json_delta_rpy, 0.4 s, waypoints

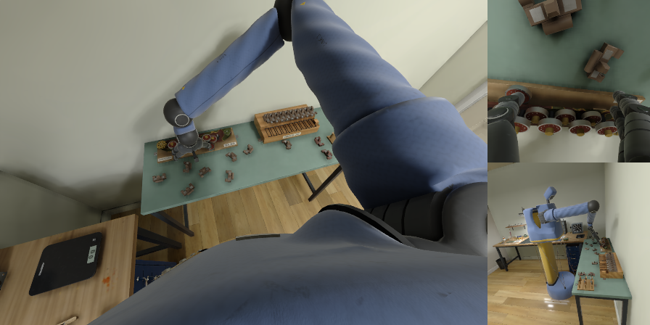R 684 96 846, 44 12 -89, -13 99 7, 152, tips 0 -91 176, 15 90 178, -15 89 178. Base. Head -16 57. Camera 124 -22 1524, 52 -15 -84, -27 -96 0

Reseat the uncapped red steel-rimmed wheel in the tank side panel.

{"arm": {"position": {"x": 0.4, "y": -3.9, "z": -2.9}, "rotation": {"roll": 1.4, "pitch": 0.3, "yaw": 0.0}, "thumb": {"thumb_x": 0.0, "thumb_y": 3.7, "thumb_z": 1.4}, "index": {"index_x": 0.0, "index_y": 0.4, "index_z": -0.8}, "middle": {"middle_x": 0.0, "middle_y": -0.1, "middle_z": 0.1}}}
